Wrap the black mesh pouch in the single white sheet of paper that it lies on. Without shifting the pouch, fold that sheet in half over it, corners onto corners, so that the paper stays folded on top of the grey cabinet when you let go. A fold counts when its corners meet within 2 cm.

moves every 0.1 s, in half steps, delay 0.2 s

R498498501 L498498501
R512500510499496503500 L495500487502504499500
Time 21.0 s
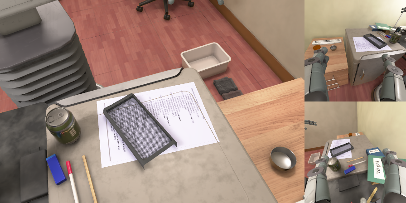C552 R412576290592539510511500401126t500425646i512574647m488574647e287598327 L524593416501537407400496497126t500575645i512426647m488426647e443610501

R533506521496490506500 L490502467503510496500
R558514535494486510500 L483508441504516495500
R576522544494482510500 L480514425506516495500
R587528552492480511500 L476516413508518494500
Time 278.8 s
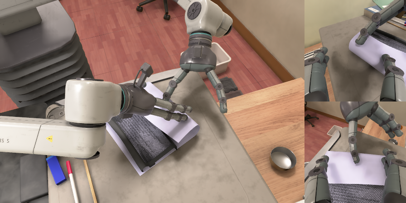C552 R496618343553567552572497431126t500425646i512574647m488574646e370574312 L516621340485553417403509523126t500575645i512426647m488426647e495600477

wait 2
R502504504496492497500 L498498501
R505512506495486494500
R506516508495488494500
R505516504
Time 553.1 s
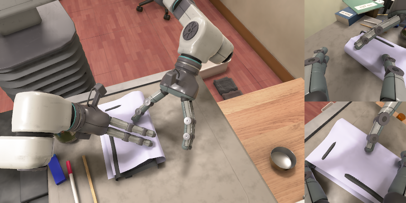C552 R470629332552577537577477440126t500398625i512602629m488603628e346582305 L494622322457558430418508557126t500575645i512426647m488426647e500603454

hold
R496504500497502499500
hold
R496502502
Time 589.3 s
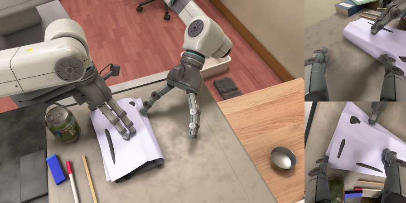C552 R461627334517598488574479436126t500425646i512574647m488574646e365559304 L499627332458558430417508556126t500575645i512426647m488426647e499602464

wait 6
Rt500502501
hold
hold
hold
hold
R496496502 L504490503
R496490505497498495500 L512482505
R493478508501496493500t500501500 L524472508
R488470513504494494500 L529472508
R485464514507492496500t500499499 L521480505
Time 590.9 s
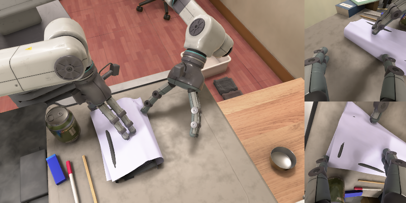C552 R461627334517598488574479436126t500426646i512574647m488574646e365559304 L500627333458558430417508556126t500575645i512426647m488426647e499602464

R485468514509492495500t500498499 L506492504
R488478508
Rt500499500 L498496501
R498496501
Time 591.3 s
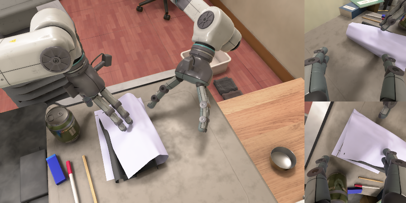C552 R459621337522597493576478439126t500426646i512574647m488574646e361558302 L505623334458558430417508556126t500575645i512426647m488426647e501600464

hold
hold
hold
hold
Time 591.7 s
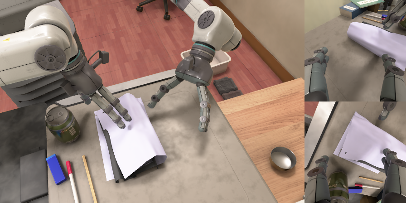C552 R458620337522597494576479439126t500425645i512574647m488574646e360558302 L505623334458558430417508556126t500575645i512426647m488426647e501600464

R497498499
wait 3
R491496487498514501500 L498498496
R485492471497526504500 L500498491
R482490464497534504500 L501498488
R484492463497536504500 L503498487
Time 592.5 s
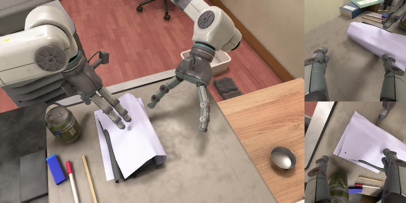C552 R458620336522597493574479437126t500425646i512574647m488574646e360557302 L505623333458558430417508556126t500575645i512426647m488426647e501600464

R485496465500534504500 L501500488
R488500468503530505500 L501498488499502498500
R490504471504528507500 L501498488
R490506471505530509500 L501500488
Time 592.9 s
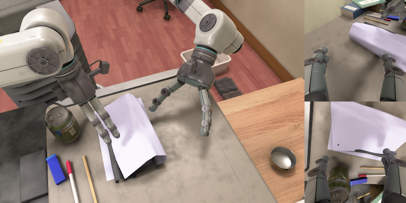C552 R455619329516598487558480421126t500425646i512574647m488574646e358556301 L506623331458558430417508556126t500575645i512426647m488426647e501601461

R490504471506530508500 L501500488500500500500
R489506470506528508500 L501498488
R492524466513528512500 L501498488
R499542467518528513500 L501498488
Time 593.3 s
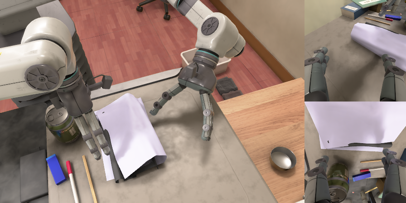C552 R453620323508599488541486410126t500425646i512574647m488574646e359556301 L506624328458558430418509556126t500575645i512426647m488426647e501601458

R507546478516520510500 L501498488500502500500
R511536495509510504500 L501498488
R508526503504504500500 L501498488
R504518503502502499500 L501498488
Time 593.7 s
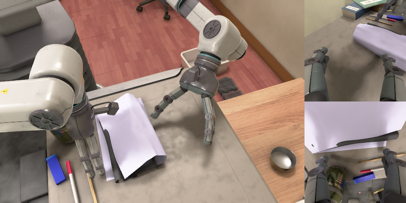C552 R453628316499600498525498403126t500425646i512574647m488574646e361561303 L507624326457558430418508557126t500575645i512426647m488426647e501602455

R498508501 L501498488
L499500489
L490502489
L482504491
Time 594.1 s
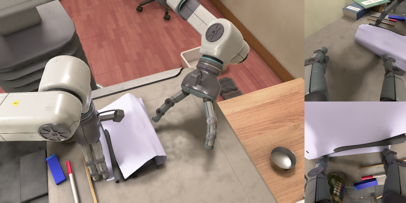C552 R455631317498600500523500403126t500425645i512574646m488574646e363563304 L507624323457558430418508557126t500575645i512426647m488426647e501602452

L479502495
Rt500501500 L482504496
Rm500499500 L485504497
L487504497
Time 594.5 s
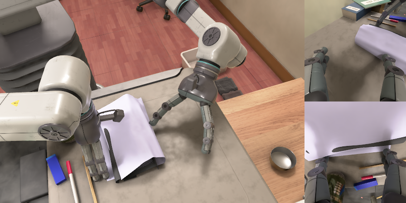C552 R455631317499600500523500403126t500424645i512574646m488574646e363563304 L505625321457558430418508557126t500575645i512426647m488426647e501603451

hold
L496498500
Ri500499501m500499501
hold
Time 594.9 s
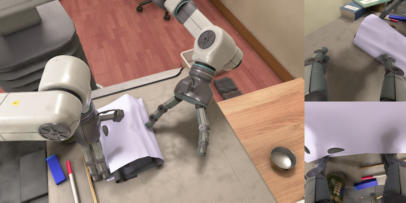C552 R455631317499600499523500403126t500424645i512575646m488574646e363563304 L503627321457558430418508557126t500575645i512426647m488426647e500603451

Rt500502501
hold
Ri500498500
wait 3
Ri500498501
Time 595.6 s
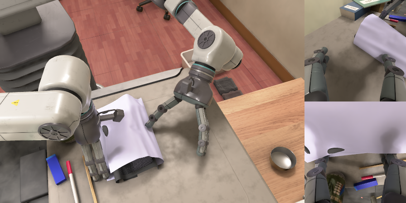C552 R455631317499600499523500403126t500424645i512574646m488574647e363563304 L503627321457558430418508557126t500575645i512426647m488426647e500603451

hold
L496498500
L496500500
Rt500503501 L496502500
Rt500503502 L496502500
L500496500
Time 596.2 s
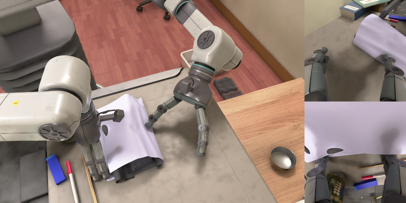C552 R455631317498600500523500403126t500424645i512574646m488574647e363563304 L502627321457558430418508557126t500575645i512426647m488426647e500603451

Ri500497502m500498500 L511488499
L526482489
L536482466e504498446
Rm500499500 L540486446
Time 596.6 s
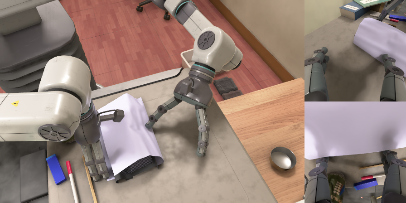C552 R455631317498600500523500403126t500425646i512574646m488574647e363563304 L503627320457558430418508557126t500575645i512426647m488426647e500603450

Rm500501500 L528492441
Rt500502500i500497501 L512496453
L493500472
L486502489
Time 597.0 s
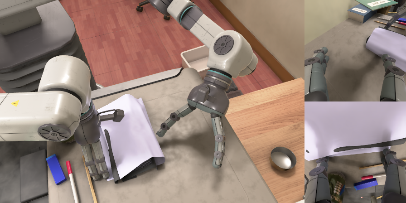C552 R455631317499600500523500403126t500425646i512574647m488573647e363563304 L510625313457557430419508557126t500575645i512426647m488426647e501602439

L482504496
Rt500503501 L484506495
L485506497
L487504497
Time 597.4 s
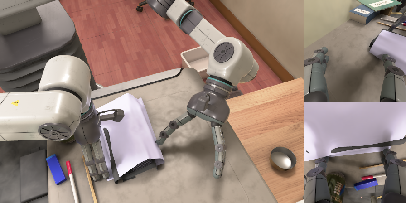C552 R455631317499600499523500403126t500425645i512574647m488574647e363563304 L510625307457558430418508557126t500575645i512426647m488426647e501602435

L490504498
L493502499
L496502500
hold
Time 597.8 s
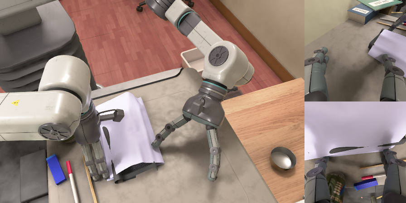C552 R455631317499600499522500403126t500425645i512574647m488574647e363563304 L507627306457558430418508557126t500575645i512426647m488426647e500603435

Ri500496501
hold
hold
Rt500503502 L498496501
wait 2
